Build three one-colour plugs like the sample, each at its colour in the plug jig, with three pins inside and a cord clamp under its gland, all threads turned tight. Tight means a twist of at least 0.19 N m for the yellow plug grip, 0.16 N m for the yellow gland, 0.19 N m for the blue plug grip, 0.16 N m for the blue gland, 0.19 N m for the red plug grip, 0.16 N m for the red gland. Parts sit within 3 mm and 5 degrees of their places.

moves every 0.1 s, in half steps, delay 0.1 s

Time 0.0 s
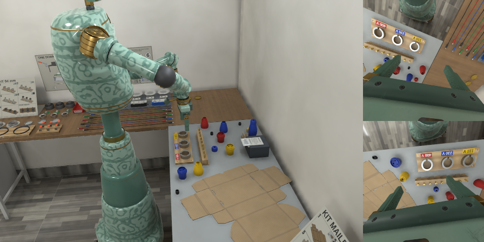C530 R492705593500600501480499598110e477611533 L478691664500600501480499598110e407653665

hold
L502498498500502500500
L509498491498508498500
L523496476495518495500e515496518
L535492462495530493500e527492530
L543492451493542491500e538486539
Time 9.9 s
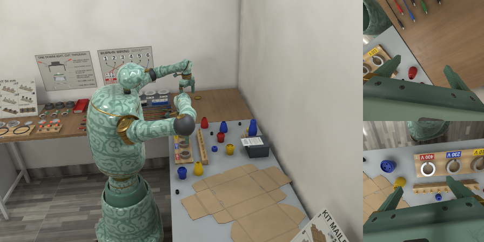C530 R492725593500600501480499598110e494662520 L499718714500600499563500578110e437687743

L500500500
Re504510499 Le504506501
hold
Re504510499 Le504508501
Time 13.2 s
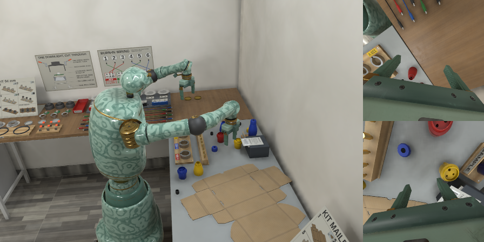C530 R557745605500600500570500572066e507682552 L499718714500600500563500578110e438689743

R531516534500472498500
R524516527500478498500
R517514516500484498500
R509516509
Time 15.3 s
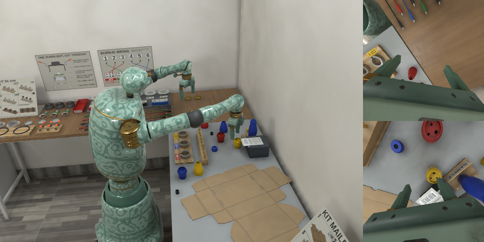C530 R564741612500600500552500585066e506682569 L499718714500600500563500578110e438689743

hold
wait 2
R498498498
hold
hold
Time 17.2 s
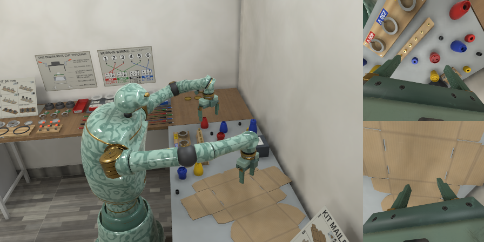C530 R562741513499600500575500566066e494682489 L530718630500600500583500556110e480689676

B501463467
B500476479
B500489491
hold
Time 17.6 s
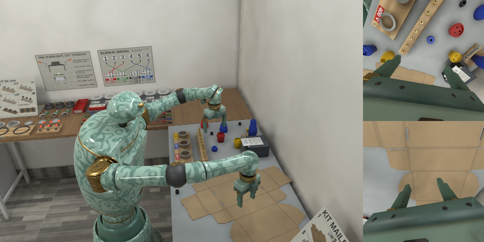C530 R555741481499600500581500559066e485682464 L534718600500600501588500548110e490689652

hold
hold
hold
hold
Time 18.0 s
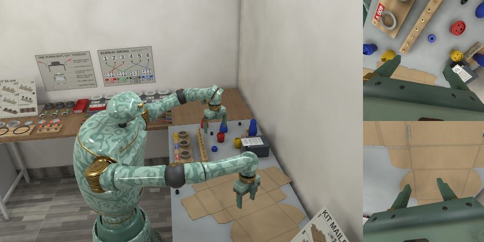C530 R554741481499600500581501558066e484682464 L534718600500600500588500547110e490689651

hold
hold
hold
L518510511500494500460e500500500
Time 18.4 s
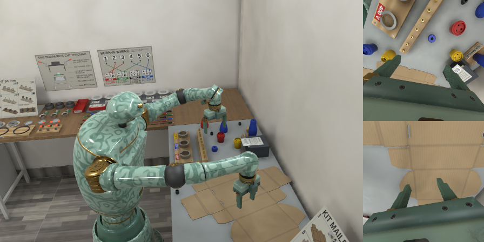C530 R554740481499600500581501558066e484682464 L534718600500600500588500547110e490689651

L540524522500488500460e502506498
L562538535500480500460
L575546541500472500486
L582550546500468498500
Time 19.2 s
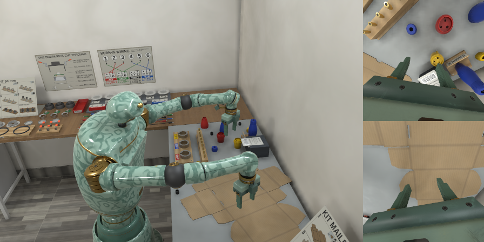C530 R554740481500600500581500558066e484682464 L559734614499600500569501572066e496696643

L549528527502486498500
L527514516
L509504505501498496500
hold
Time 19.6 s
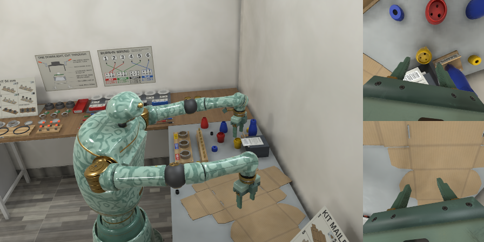C530 R555740481499600500581501558066e484682464 L570740620498600500560501580066e501698635

L498498500
hold
L500502500
L500526500
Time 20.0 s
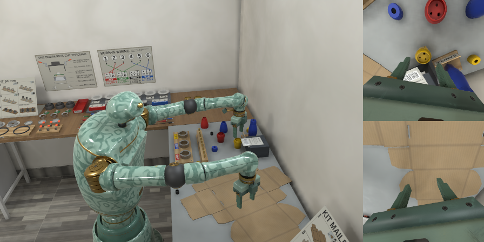C530 R554740481499600500581501558066e484682464 L570740620500600500560500580066e501698635

L498550498
L498558498
L500550500
L498536500
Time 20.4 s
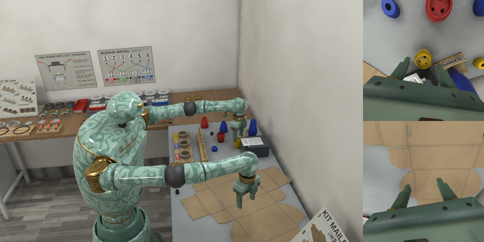C530 R554741481499600500581501558066e484682464 L570749620500600500560500580066e500702635

L498524500
L498512500
hold
hold
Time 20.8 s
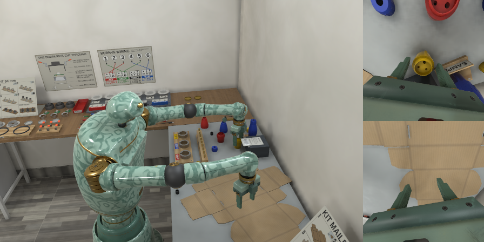C530 R554740481499600500581501558066e484682464 L570755620500600500560500580066e500705635

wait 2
L500498500500500500460
L500498500500500500460
L498498500500500500460
L498498500500500500490
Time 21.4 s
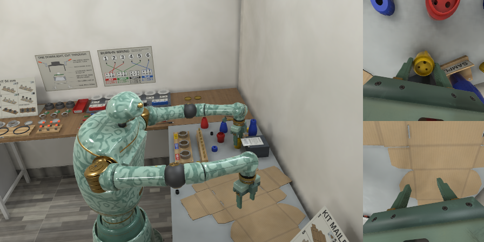C530 R554740481499600500581501558066e484682464 L570755620500600500560500580049e500705635

L498498500500500500490
L496490501500500500490
L491480505
L482466513
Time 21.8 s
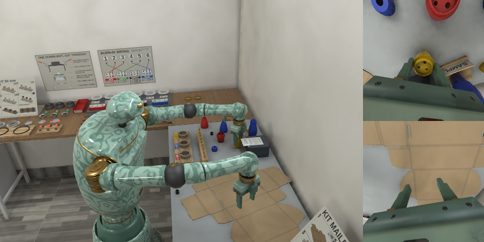C530 R554741481499600500581501558066e484682464 L570754620500600500560500580049e500705635

L474452516
L479424511
L489398506
L481398509500494502500
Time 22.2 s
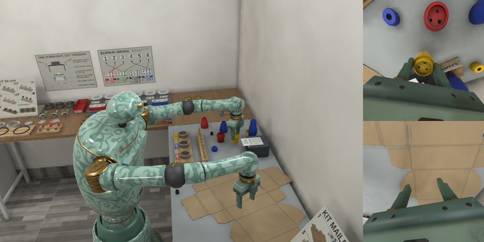C530 R554740481499600500581501558066e484682464 L566744622500600500560500580049e497701641

L462418516500486502500
L432452531500478500500
L405480541500472500500
L390502545498468502500
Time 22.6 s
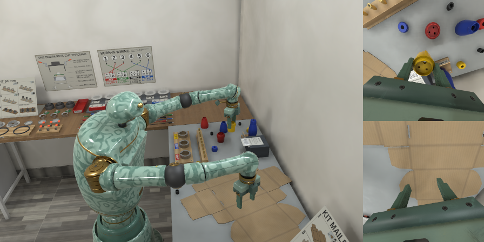C530 R555741481499600500581501558066e484682464 L558728626501600501552499585049e492693648

L386510546499466504500
L386512546499466504500
L386514548498466502500
L388514548498468502500
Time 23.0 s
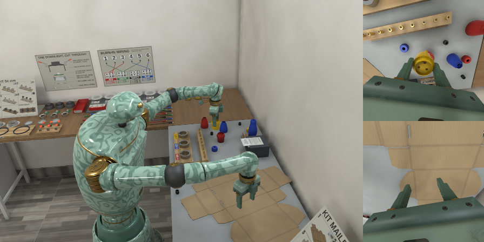C530 R554741481499600500581501558066e484682464 L536729635501600501531499595049e472692665

L388512548498468502500
L386512548500466502500
L386514548500466502500e374490523
L392520545498468502500
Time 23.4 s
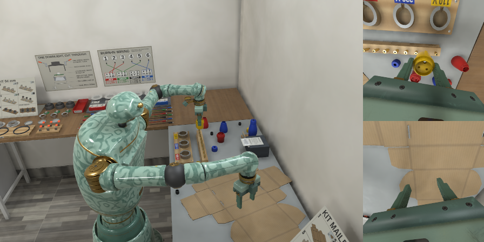C530 R554741481499600500581501558066e484682464 L512732645501600500508500600049e447689674

L401528539498470502500
L430540529500478502500
L460544516
L485530506500496500500
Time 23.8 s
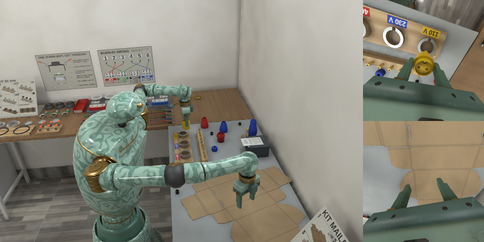C530 R554740481499600500581500558066e484682464 L493738653500600500487500599049e425688675

hold
L498500500
hold
L498500500
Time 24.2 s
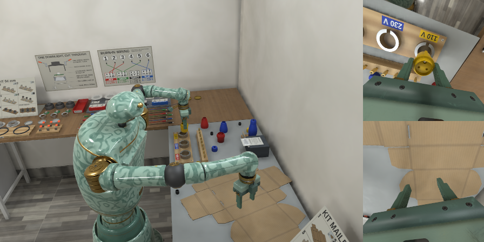C530 R554740481499600500581501558066e484682464 L491742653500600500485500599049e422688675

L490504500500502500500e490508500
L481508497e485508496
L481510497e485506496
L488512498
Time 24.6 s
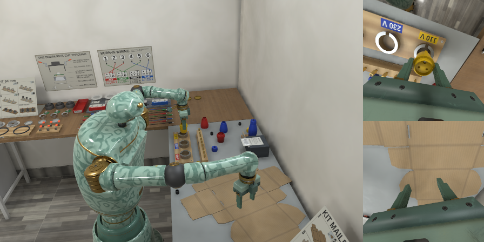C530 R554740481500600500581500558066e484682464 L489744653500600500486500599049e420689675

L494512499
L496514501
L500516500
L500520500
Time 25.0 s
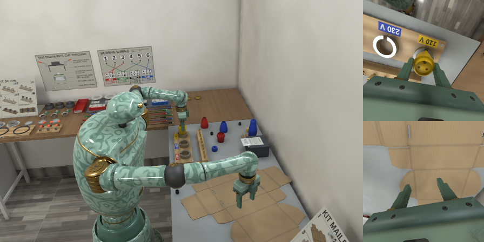C530 R554740481500600500581500558066e484682463 L488746653500600500486500599049e419690674

L498522500
L498520500
L498512500
hold
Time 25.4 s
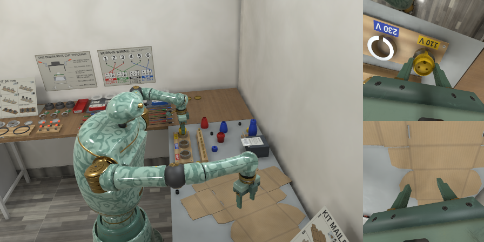C530 R554740481499600500581501558066e484682463 L488751653500600500486500599049e419690674

hold
L498500500500500500511
hold
hold
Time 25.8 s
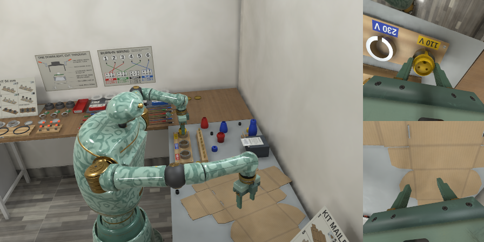C530 R554740481499600500581501558066e484682463 L488752653500600500486500599060e419690674

hold
L500494500
L500474500
L502454500500504500500e506496499
L516444500500522500500e519498503
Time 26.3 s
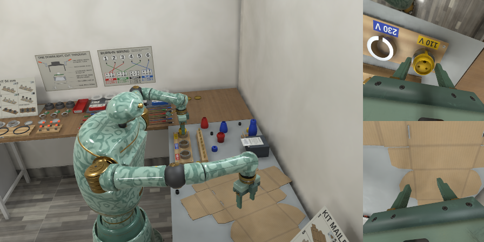C530 R554740481499600500581501558066e484682464 L488750653500600500486500599060e419690674

L536448500500542500500e539502506
L557470503500560500500e564506506
L574496505500568502500e576510507
L580510504500570500500e579512502
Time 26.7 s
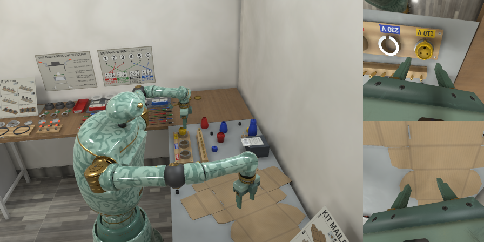C530 R554740481499600500581501558066e484682464 L495740653500600500513500599060e426690675

L576514505500566500500
L563514504502550500500
L551510502502534498500
L526506500502518498500
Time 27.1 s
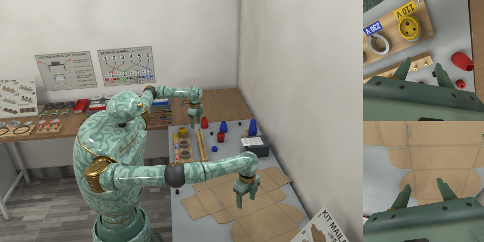C530 R555741481499600500581501558066e484682464 L510742654499600500556501583060e442692675

hold
L500500500500500498500
hold
hold
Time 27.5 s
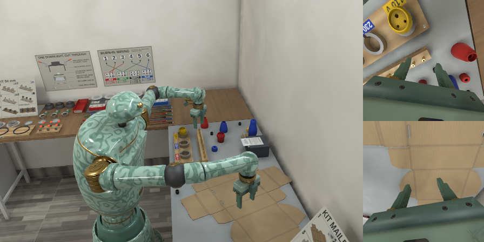C530 R554740481499600500581501558066e484682464 L514743654500600500562500578060e445692675

L500514500500500500461
L500528500
L500532502
L498524500
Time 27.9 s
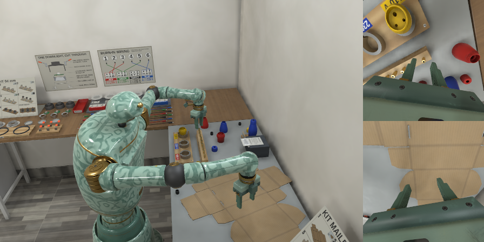C530 R554740481499600500581501558066e484682464 L514746654500600500562500579022e445692675

L498512500
hold
hold
L498498500500500500479
hold
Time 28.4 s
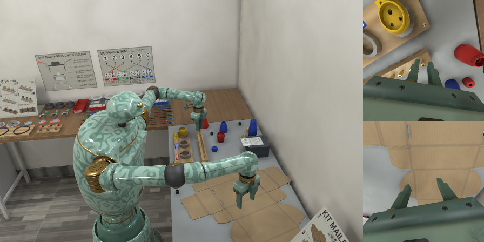C530 R554740481499600500581501558066e484682464 L514750655500600500562500578021e445692675

hold
hold
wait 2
L500496500
L500482500
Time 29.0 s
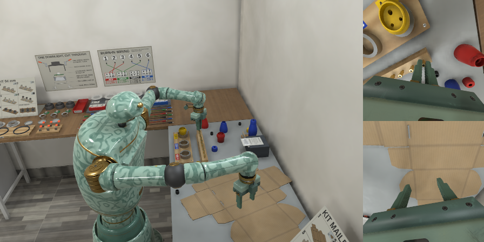C530 R554740481499600500581501558066e484682464 L514750655500600500562500578009e445692675

L500462500
L500438498
L494424499
L472420500500506500500
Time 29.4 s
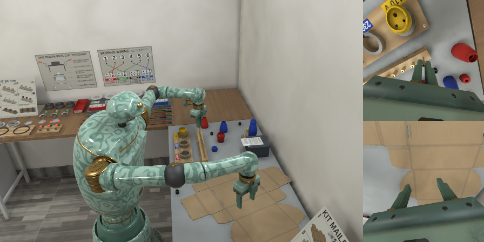C530 R554740481499600500581501558066e484682464 L514742655500600500562500578009e445691675

L442426503500514500500
L406450504500520502500e426504505
L385476505500522502500e397516504
L406510504500518502500
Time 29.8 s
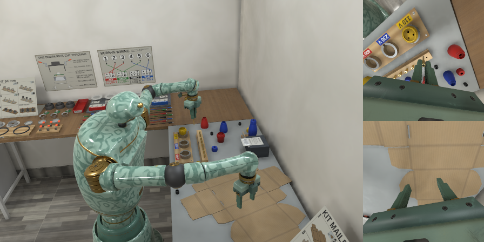C530 R554740481499600500581501558066e484682464 L503728655501600500568499573009e436691676

L441530501498512502500
L472530500
hold
hold
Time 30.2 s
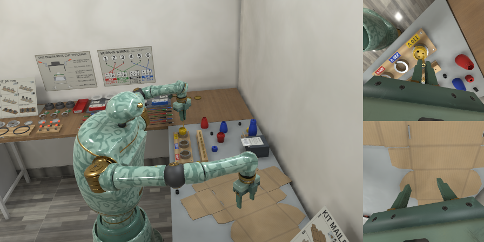C530 R554740481499600500581501558066e484682464 L489732655500600500575500566009e422694675

hold
L496510501
L496520501
L496522499
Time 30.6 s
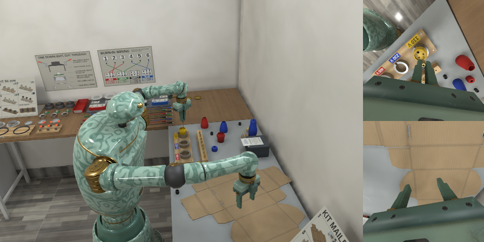C530 R554740481499600500581501558066e484682464 L489733655500600500575500566009e422694675

L498518500
L500510500
hold
hold
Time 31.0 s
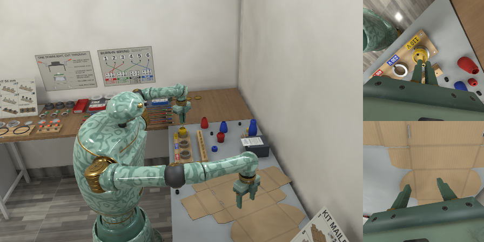C530 R554740481499600500581501558066e484682464 L489737655500600500575500566009e421696675

hold
L498514500
L498530500e496516499
L498536500e494518499
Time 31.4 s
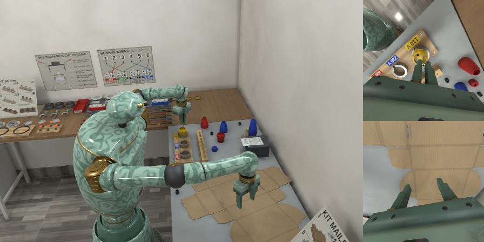C530 R554740481499600500581501558066e484682464 L489739655500600500575500566009e421696675

L498534500e495520497
Re501502496 L498526500e496512499
L500516500
hold
